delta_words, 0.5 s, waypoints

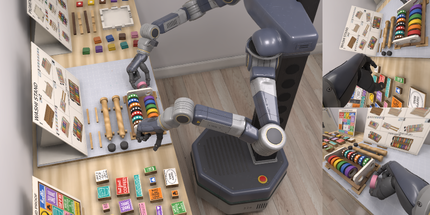R -112 1433 1329, 27 80 -53, -89 0 -45, 26, tips 15 18 124, 15 74 125, 7 45 63, -10 43 56, -22 42 50. L -72 1314 933, -19 94 -29, 84 0 -55, 34, tips 15 -13 124, 15 -80 126, 6 -44 74, -10 -40 66, -21 -39 60. Base. Camera 1476, -1 77 64, 100 2 0

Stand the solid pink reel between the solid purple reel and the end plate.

R right 2 near 2 tipaway 15 tipleft 7 open 9t500493500i500507500m500499505r500499503l501498502 L right 0 close 1t500500500i500499500m500500500r500500500l500500500 B500500500
